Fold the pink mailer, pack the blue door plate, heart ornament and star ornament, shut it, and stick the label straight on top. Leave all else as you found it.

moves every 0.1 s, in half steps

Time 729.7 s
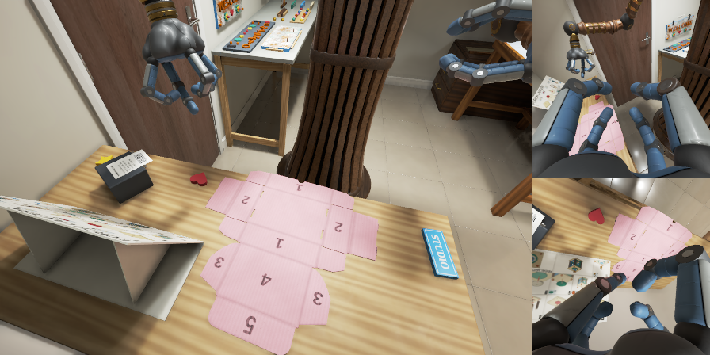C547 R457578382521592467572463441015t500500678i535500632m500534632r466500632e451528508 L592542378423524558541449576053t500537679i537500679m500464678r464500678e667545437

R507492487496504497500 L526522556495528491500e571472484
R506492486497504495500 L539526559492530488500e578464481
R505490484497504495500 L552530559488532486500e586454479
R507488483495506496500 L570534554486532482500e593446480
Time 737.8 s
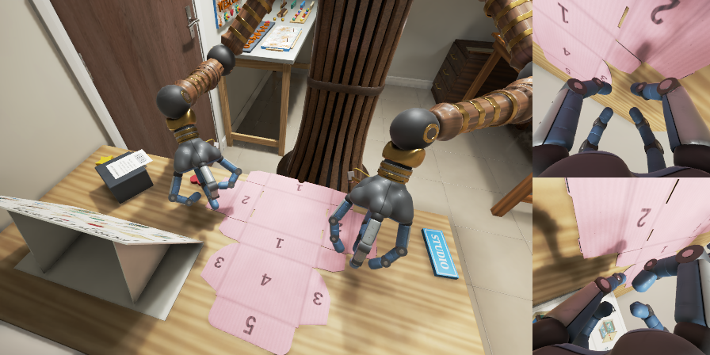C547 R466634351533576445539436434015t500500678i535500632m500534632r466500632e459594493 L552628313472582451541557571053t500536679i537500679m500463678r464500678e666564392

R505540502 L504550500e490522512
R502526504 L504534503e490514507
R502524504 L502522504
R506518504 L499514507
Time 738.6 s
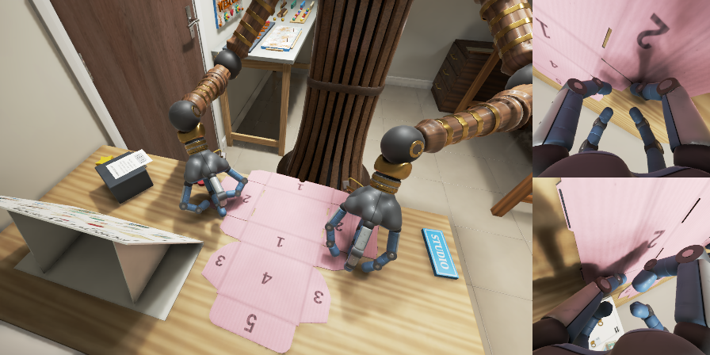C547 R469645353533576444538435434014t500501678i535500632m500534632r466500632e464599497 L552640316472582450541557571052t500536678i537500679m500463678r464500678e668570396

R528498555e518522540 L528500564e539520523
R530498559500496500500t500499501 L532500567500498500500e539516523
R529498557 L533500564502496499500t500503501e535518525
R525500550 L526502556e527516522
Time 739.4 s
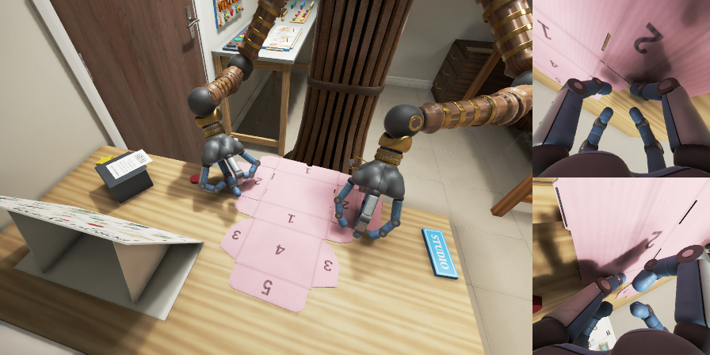C547 R479645371534576445540435435015t500500679i535500632m500534632r466500632e474608512 L562640337473582449539557572051t500535678i537500679m500463678r464500678e680576405

Lt500505502e496500497
hold
Lt500506502
R496490500 L500492496
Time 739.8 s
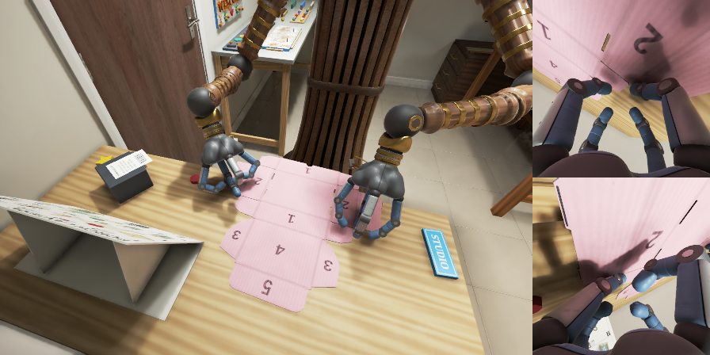C547 R479645371534576445540436435015t500500679i535500632m500534632r466500632e473608511 L562639337473582450539557572052t500535678i537500679m500463678r464500678e680576404

R483472497500504500500 L500472482498504501500t500507502
R472466485497500499500 L495464487496508497500
R471476461494488496500 L491476518495514491500t500498499e495472478
R472490440492478493500 L483492556494520483500t500496499
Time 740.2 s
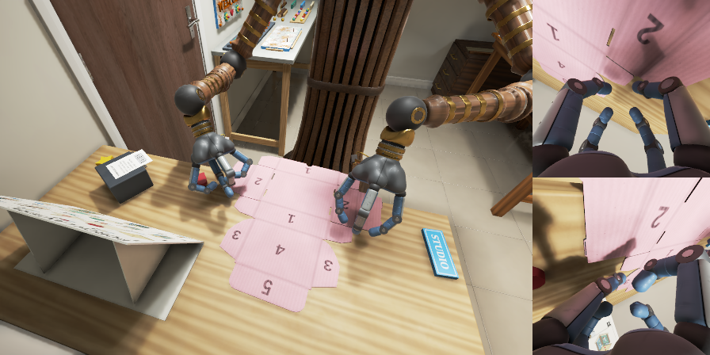C547 R473640365539574446542433439015t500499679i535500632m500534632r466500632e467604507 L561634338473582450547557567056t500540680i537500679m500463678r463500678e680572401

R475496434490474494500 L478498581490524480500
R482502438490472494500 L476500598490524480500e480492488
R492512445492470493500 L476502607492524479500e472490485
R498520452493470495500 L474502612492524479500e462494483
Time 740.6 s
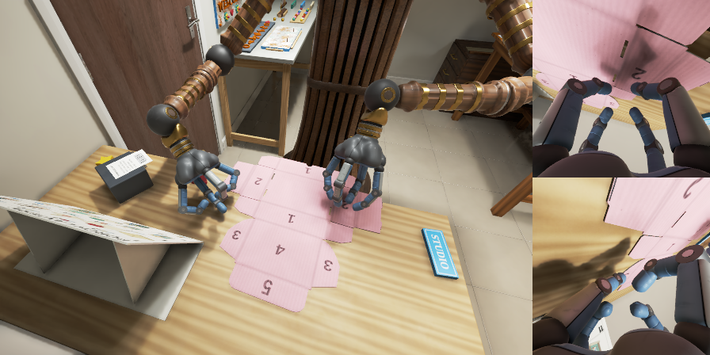C547 R470642352554569452550428453015t500499679i535500632m500534632r466500632e458592490 L555635359476582449567553553054t500537679i537500679m500463678r463500678e677570399

R501522457494470496500 L472504613492522479500e453498483
R501514466495478498500 L473504610492522479500e444498482
R501504484497490499500 L475504605492524479500e437496483
L477508592493520481500e439500486
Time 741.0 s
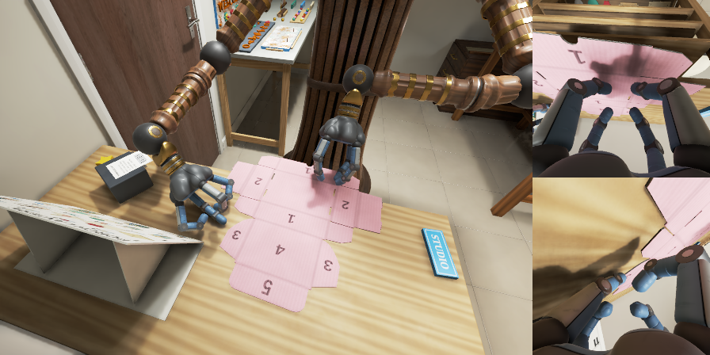C547 R470645346562567458555425462015t500499679i535500632m500534632r466500632e457585476 L549636382479582447582545536054t500537679i537500679m500463678r463500678e666569395

R502496504 L481512573494514488500
L487520549498510492500
L492528529500504496500
L498530514
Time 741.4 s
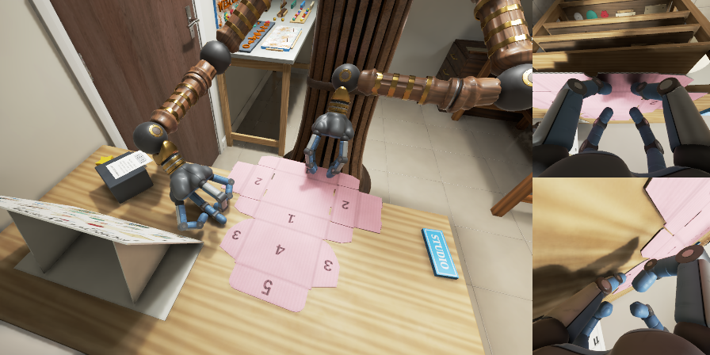C547 R470645346561567458555426462015t500499679i535500632m500534632r466500632e457585476 L546641392481582446586540530053t500536679i537500679m500463678r463500678e658571395

L501524506
L501516502
R504498500500502500500 L501508502
R513498495500508500500
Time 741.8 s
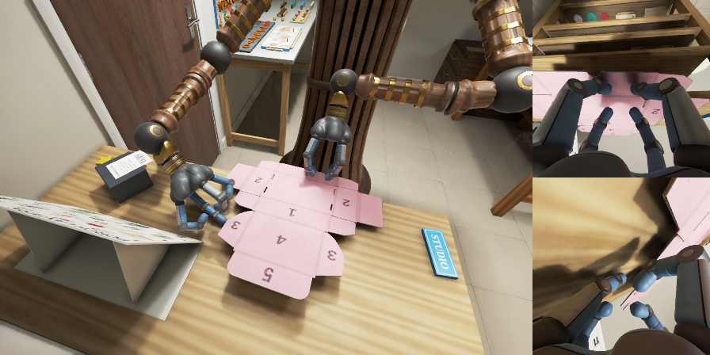C547 R470645346561567457554425461015t500499679i535500632m500534632r466500632e457585476 L546644392481582446586540531053t500536679i537500679m500463678r463500678e657573396

R530500485497516499500
R543500478496520497500 L503498501t500501500
R543500478496520497500 L503496501498500501500
R532498484496516497500 L502490499496500502500
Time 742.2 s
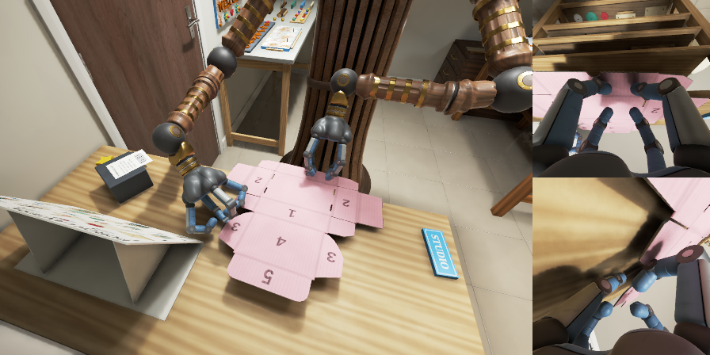C547 R478645341555565448547424455015t500499679i535500632m500534632r466500632e461591479 L546643392481582446586541530053t500536679i537500679m500463678r463500678e658573396

L500478500495500503500
R504498500 L490470489489500505500e490486489
Rt500501500 L471470470479500508500
L454478454473500509500
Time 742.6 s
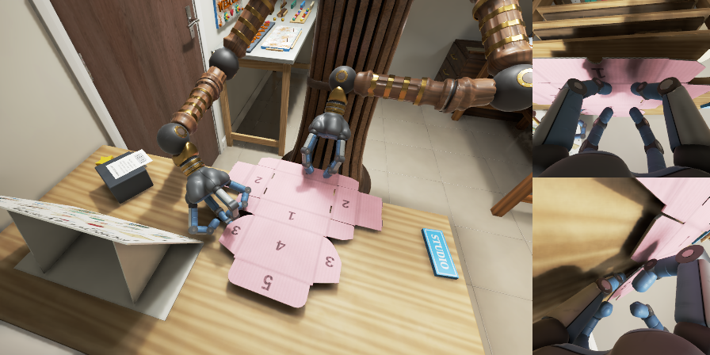C547 R479645340555564446546423455015t500499679i535500632m500534632r466500632e462592480 L542638387477574437584548526054t500537679i537500679m500463678r463500678e655571395

L444490452470500511500
L443500455471500510500e450504499
Rt500499500e495492494 L454506463475500508500e455504500
L468510472481502507500e469506505
